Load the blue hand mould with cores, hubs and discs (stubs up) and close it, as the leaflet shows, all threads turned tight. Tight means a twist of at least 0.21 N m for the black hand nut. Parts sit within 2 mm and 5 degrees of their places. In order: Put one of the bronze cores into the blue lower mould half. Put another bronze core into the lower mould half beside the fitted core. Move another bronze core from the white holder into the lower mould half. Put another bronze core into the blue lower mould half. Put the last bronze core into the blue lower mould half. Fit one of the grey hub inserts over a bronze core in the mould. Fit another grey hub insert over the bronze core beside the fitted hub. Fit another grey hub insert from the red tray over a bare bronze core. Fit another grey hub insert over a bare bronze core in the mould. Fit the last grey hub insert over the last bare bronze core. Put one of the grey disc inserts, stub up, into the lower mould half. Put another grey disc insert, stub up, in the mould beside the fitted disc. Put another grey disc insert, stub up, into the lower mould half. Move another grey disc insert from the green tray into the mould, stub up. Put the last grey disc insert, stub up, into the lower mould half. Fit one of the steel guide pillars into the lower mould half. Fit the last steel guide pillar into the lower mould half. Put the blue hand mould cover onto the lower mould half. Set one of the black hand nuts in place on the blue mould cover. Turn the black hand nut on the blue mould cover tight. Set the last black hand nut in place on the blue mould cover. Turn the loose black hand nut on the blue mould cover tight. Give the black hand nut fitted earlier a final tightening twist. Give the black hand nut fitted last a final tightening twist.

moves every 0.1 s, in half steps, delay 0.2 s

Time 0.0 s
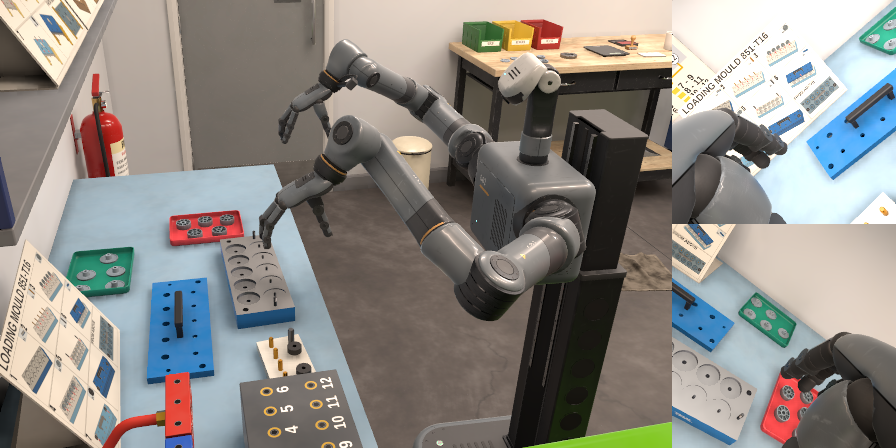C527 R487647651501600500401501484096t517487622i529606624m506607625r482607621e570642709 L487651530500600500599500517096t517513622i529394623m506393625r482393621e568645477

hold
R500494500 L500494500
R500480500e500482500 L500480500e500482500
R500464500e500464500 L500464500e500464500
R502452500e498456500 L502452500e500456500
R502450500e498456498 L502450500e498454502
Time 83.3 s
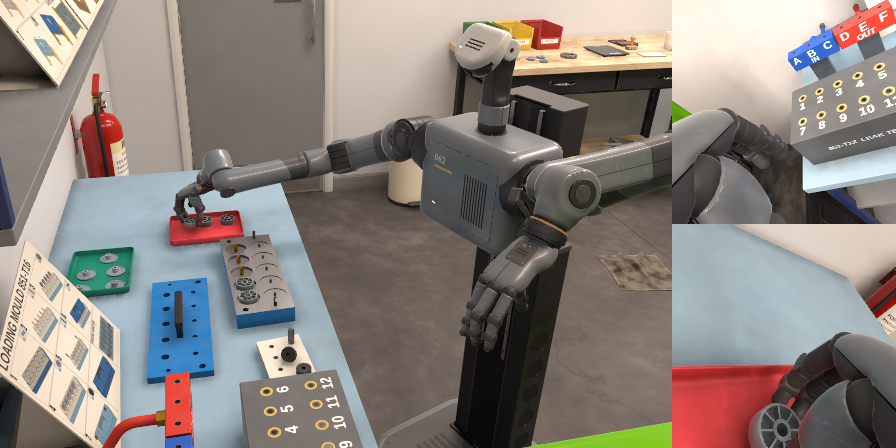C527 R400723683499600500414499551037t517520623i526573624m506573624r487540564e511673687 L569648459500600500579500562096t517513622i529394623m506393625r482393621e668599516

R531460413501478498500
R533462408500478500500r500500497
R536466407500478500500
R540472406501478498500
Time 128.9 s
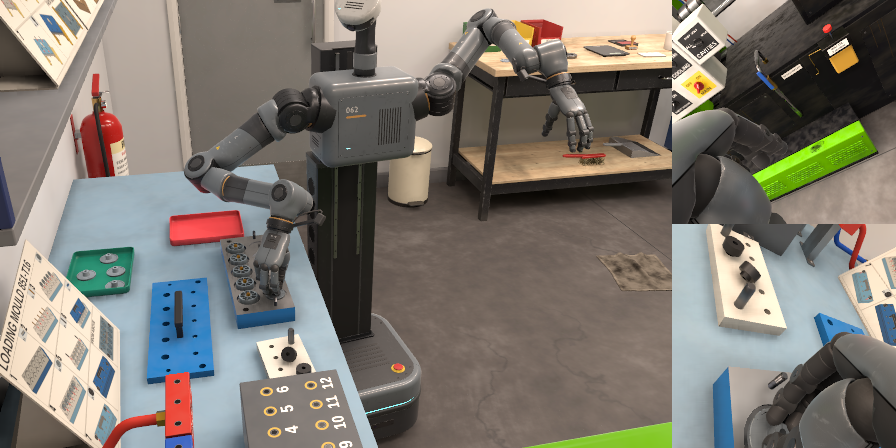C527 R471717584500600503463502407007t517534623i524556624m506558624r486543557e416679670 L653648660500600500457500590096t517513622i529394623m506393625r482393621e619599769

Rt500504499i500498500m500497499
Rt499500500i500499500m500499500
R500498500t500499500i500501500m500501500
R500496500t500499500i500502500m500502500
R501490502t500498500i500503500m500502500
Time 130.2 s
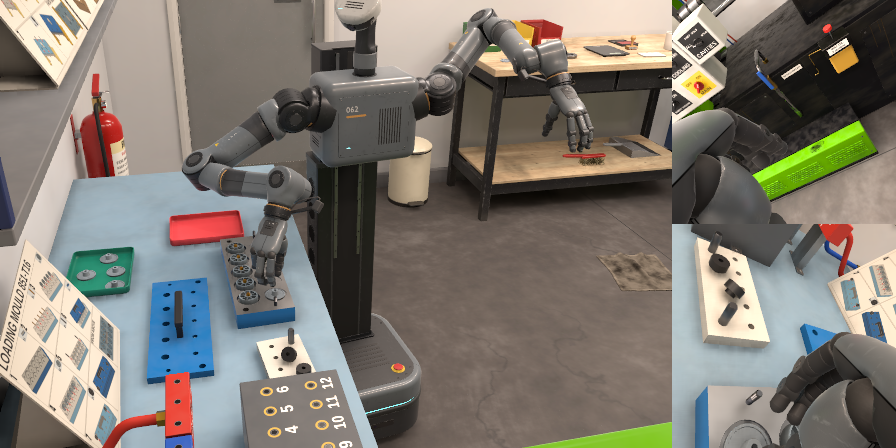C527 R469707582500600503462502408027t517525623i525568624m506569625r487540564e415676667 L653648660500600500457500590096t517513622i529394623m506393625r482393621e619599769

R425476445500516500500
R426482444500516500500
R427488446498516501500e497482480
R433494452498514501500
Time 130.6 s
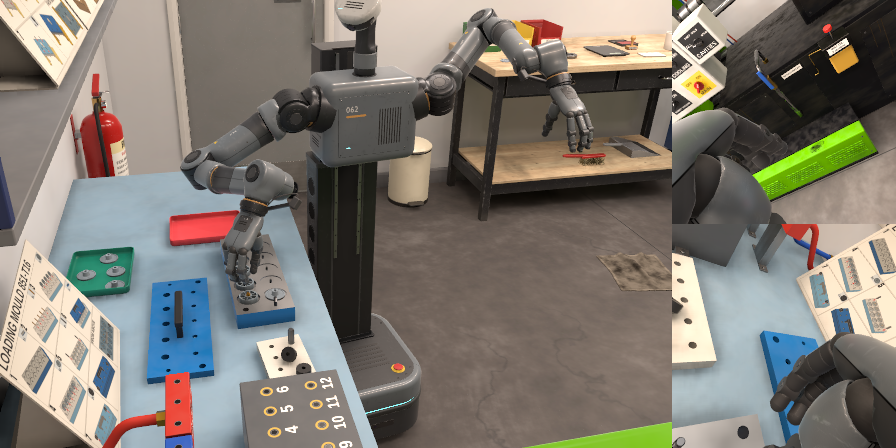C527 R454700571501600503452503412028t517525623i526569624m506569625r487540566e415674664 L653648660500600500457500590096t517513622i529394623m506393625r482393621e619599769

R443498460498512501500
R459498471498508501500
R475500482498504501500
R490500492500502500500
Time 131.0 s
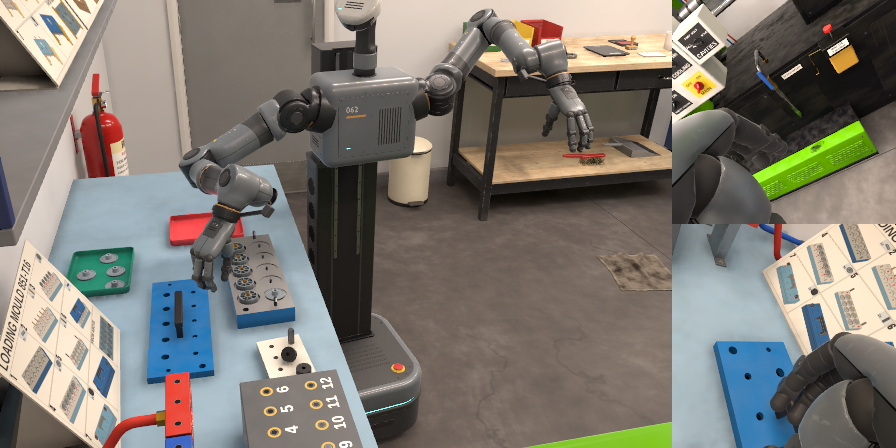C527 R439699561501600503443503418028t517525623i526569624m506569625r487540566e415671660 L653648660500600500457500590096t517513622i529394623m506393625r482393621e619599770

hold
hold
hold
B500500495
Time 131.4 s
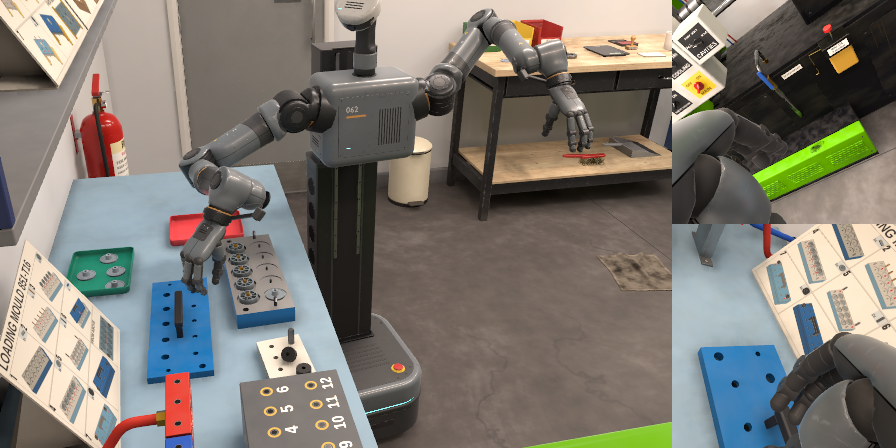C527 R436699558501600503441503419028t517525623i526569624m506569625r487540566e415671658 L653648660500600500457500590096t517513622i529394623m506393625r482393621e619599769

B500500481
R498500501 L499500498 B500500462
R496500500 B499500446
B497500435
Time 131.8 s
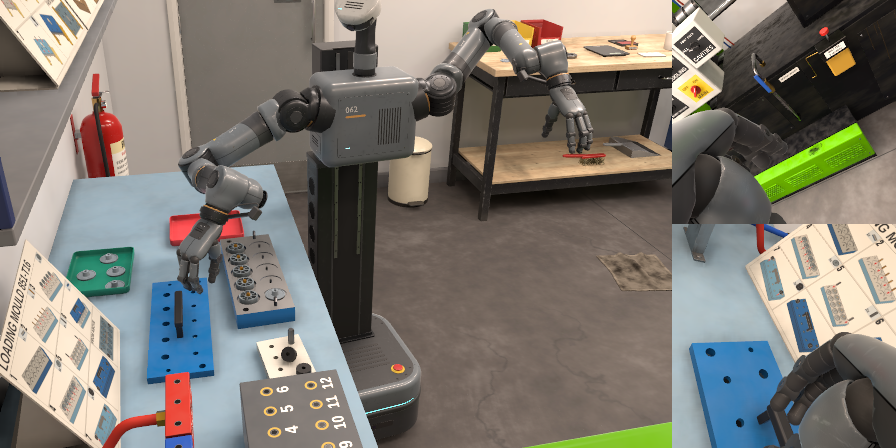C527 R432698560501600503439503421028t517525623i526569624m506569625r487540566e414671660 L652648657500600500459500591096t517513622i529394623m506393625r482393621e620599768

R497502500 L498500497 B495500434
B493499441
B492499458
R497496508 L496492511 B491499489
